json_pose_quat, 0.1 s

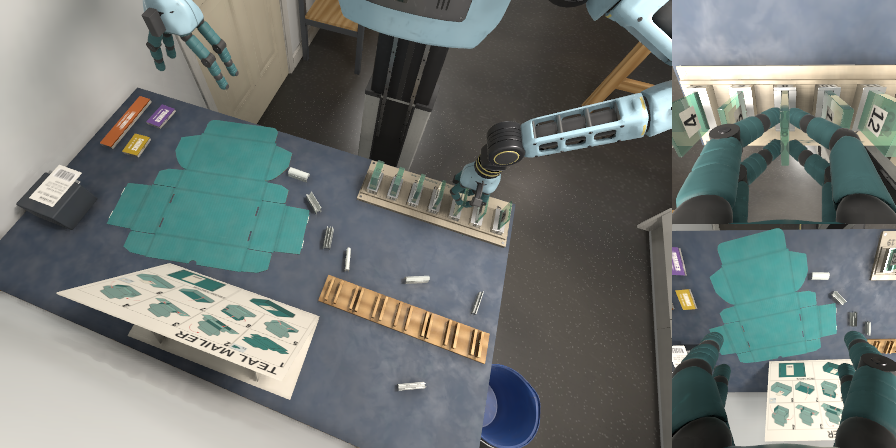R 333 -340 410, 0 0 -100, 0 100 0, 112, tips 19 -66 131, 19 66 131, -19 66 131, -19 -66 131. L 206 257 99, -4 1 -100, -2 -100 -1, 2, tips 19 9 131, 19 -8 131, -19 -7 131, -19 10 130. Base. Camera 736 78 830, -41 -14 -90, -35 94 2
{"right": {"position": [0.333, -0.340, 0.410], "rotation": [0.001, 0.000, -1.000, 0.000], "gripper": 0.112, "thumb": [0.019, -0.066, 0.131], "index": [0.019, 0.066, 0.131], "middle": [-0.019, 0.066, 0.131], "ring": [-0.019, -0.066, 0.131]}, "left": {"position": [0.206, 0.257, 0.099], "rotation": [0.003, -1.000, 0.008, 0.021], "gripper": 0.002, "thumb": [0.019, 0.009, 0.131], "index": [0.019, -0.008, 0.131], "middle": [-0.019, -0.007, 0.131], "ring": [-0.019, 0.010, 0.130]}, "base": [0.000, 0.000, 0.000]}

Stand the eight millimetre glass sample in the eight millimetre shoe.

{"left": {"position": [0.202, 0.258, 0.089], "rotation": [0.004, -1.000, 0.008, -0.001], "gripper": 0.000, "thumb": [0.019, -0.009, 0.121], "index": [0.019, 0.020, 0.114], "middle": [-0.019, 0.020, 0.113], "ring": [-0.019, -0.015, 0.116]}}
